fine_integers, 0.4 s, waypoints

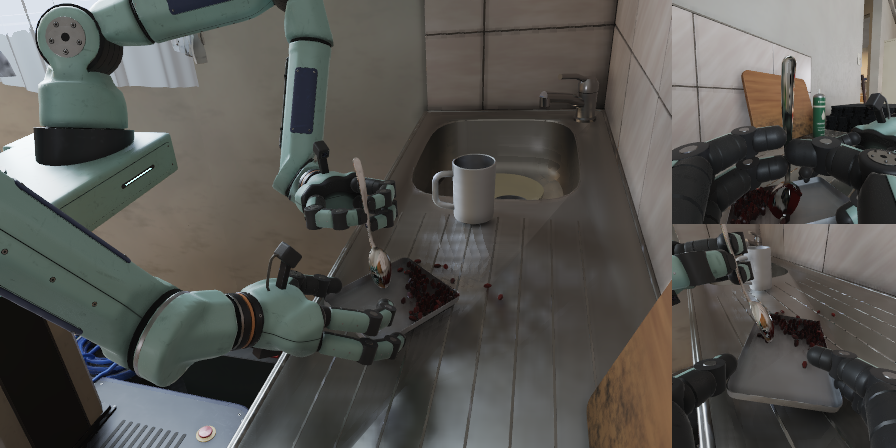R 668 -60 38, 44 79 -43, 85 -52 -7, 86, tips 0 -60 176, 15 32 177, -15 65 178. L 664 32 123, 68 -72 14, -73 -68 6, 0, tips 0 12 159, 15 -7 160, -15 -7 160. Camera 865 -605 469, -32 82 -47, 94 31 -11
66828,-5966,3841,-19867,-10604,-12017,8618,0,-5988,17647,1517,3238,17666,-1517,6521,17753,66383,3163,12254,16056,-6413,17970,0,0,1235,15876,1517,-675,16018,-1517,-711,16044

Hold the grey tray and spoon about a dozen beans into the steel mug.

66858,-6069,3815,-19876,-10571,-12009,7014,0,-3678,17540,1517,3226,17673,-1517,3126,17551,65923,3707,12439,16190,-6501,17866,48,0,870,15572,1517,-423,15919,-1517,-450,15843
